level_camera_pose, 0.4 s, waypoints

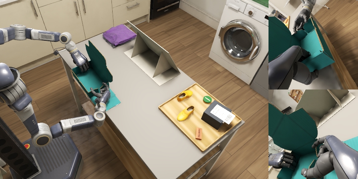R -228 1047 915, -58 5 81, 82 5 58, 47, tips 22 4 124, 20 88 126, 6 44 74, -10 40 65, -22 40 58. L -362 1070 1087, 5 100 7, -68 -2 73, 9, tips 16 -33 122, 20 -57 123, 5 -59 124, -12 -61 120, -27 -63 109. Base. Camera 1111, 0 76 65, 100 0 0
R443762479442505581582505558047t500500500i500500500m500500500r500500500l500500500 L409767522505600507432498573009t500500500i500500500m500500500r500500500l500500500 B500500500

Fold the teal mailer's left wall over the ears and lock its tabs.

R442764479442506581581507558049t493500500i495502500l500500499 L409763521532589534427500569012t500503502i500494503m499496502r499497501l500498500
